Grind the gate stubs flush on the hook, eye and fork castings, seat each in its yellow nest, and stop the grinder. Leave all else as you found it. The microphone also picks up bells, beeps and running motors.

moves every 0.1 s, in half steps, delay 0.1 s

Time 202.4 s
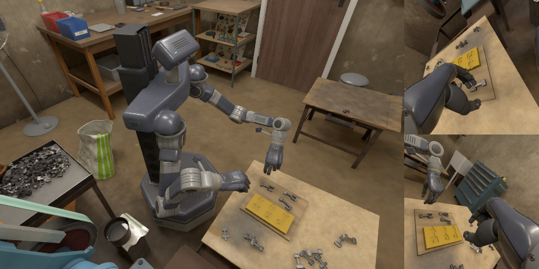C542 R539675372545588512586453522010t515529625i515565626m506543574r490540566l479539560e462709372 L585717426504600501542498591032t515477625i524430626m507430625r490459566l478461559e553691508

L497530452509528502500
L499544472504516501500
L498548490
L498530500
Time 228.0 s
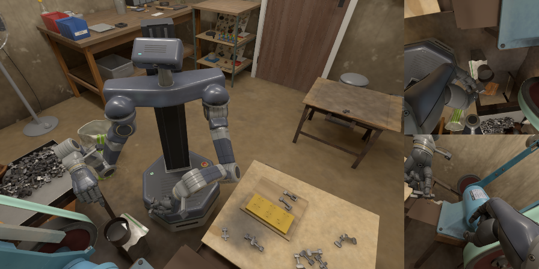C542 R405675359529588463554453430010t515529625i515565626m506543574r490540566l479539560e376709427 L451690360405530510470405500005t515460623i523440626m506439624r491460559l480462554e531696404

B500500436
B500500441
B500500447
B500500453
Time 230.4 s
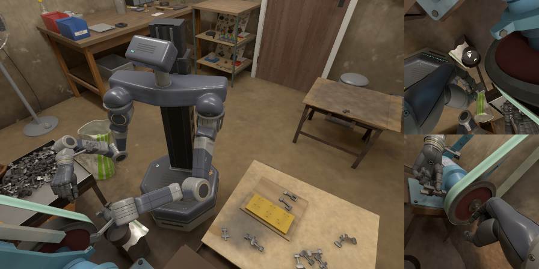C542 R371691368520585451517448417010t515529625i515565626m506544574r490540566l479539560e381716459 L406690354421526556479403515005t515460623i523440626m506439624r491460559l480462554e495684376

R500574427494508489500 L489498484
R501568431494506489500 L494498491
R500542457495504495500 L495498495
R500514488 L497498496
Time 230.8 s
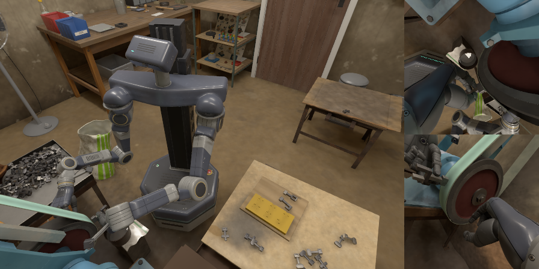C542 R371707353525581447509444418010t515529625i515565626m506544574r490540566l479539560e388719457 L403690351421525556480403515005t515460623i523440626m506439624r491460559l480462554e492681375

R500500500498502500500 L497496494
L496496493
hold
Ll499500500
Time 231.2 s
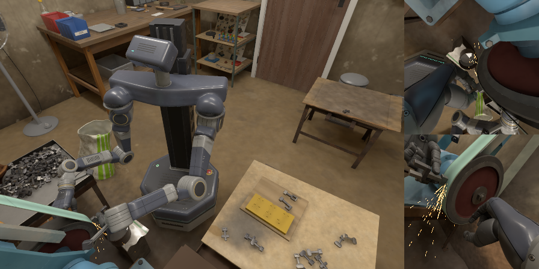C542 R371707352524580446508443418010t515529625i515565626m506544574r490540566l479539560e389719457 L403691351422526557479403515005t514459623i522439626m506439624r491460559l480462554e491680375

Li500506498
R502498502
hold
Lt503484493i500508498m500509497
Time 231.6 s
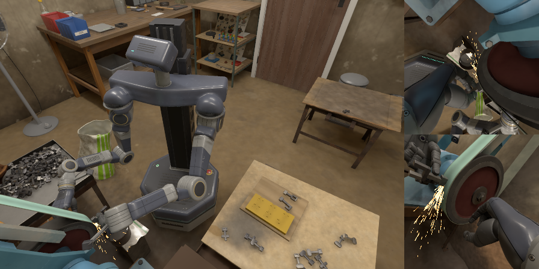C542 R371707352524580446508443419010t515529625i515565626m506544574r490540566l479539560e389719457 L403691351422526557479403515005t514457622i522437626m506438624r491460559l479462554e491680375

L497492494
L496490493498500502500
hold
hold
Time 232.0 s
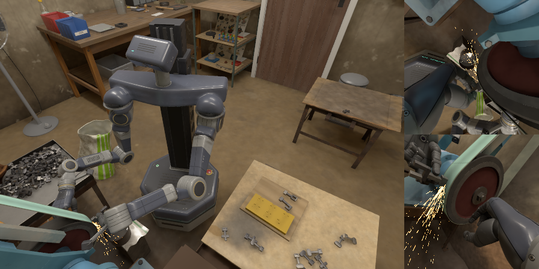C542 R371707352524580446508443418010t515529625i515565626m506544574r490540566l479539560e389719457 L403690351422526557479403515005t514457622i522437626m507437625r491460559l479462554e491679375

hold
hold
L496492493496498503500
L496490493495498505500
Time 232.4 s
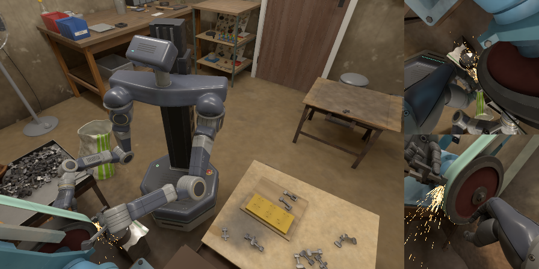C542 R371707352524580446508443418010t515529625i515565626m506544574r490540566l479539560e389719457 L403690351422526557479403515005t514457622i522437626m507437625r491460559l479462554e491679375

L496488493493498505500
L498488492495498505500
hold
hold
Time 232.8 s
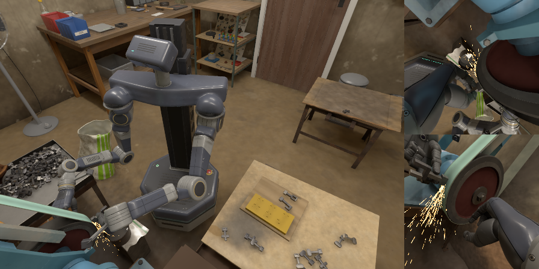C542 R371707352524580446508443418010t515529625i515565626m506544574r490540566l479539560e389719457 L403690351422526557480404517005t514457622i522436626m507437625r491460559l479462554e491679375

hold
hold
L496492493497496505500
L496492493495494505500
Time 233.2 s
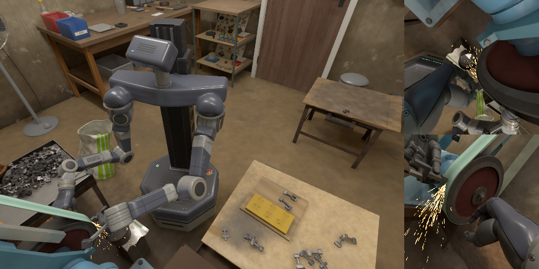C542 R371707352524580446508443418010t515529625i515565626m506544574r490540566l479539560e389719457 L403690351422526557480404517005t514457622i522436626m507437625r491460559l479462554e491679375

hold
hold
hold
hold
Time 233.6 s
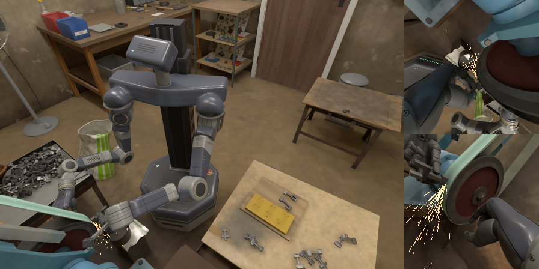C542 R371707352524580446508443418010t515529625i515565626m506544574r490540566l479539560e389719457 L403690351421526556480404518005t514457622i522436626m507437625r491460559l479462554e492680375

hold
hold
hold
hold
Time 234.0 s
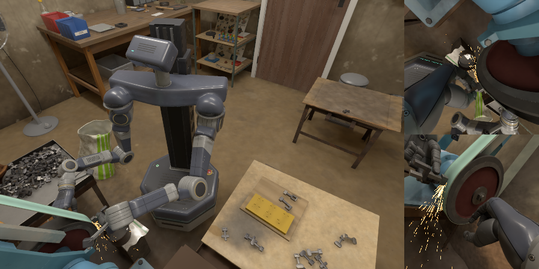C542 R371707352524580446508443418010t515529625i515565626m506544574r490540566l479539560e389719457 L403690351421526556480404518005t514457622i522436626m507437625r491460559l479462554e492680375

hold
hold
hold
hold
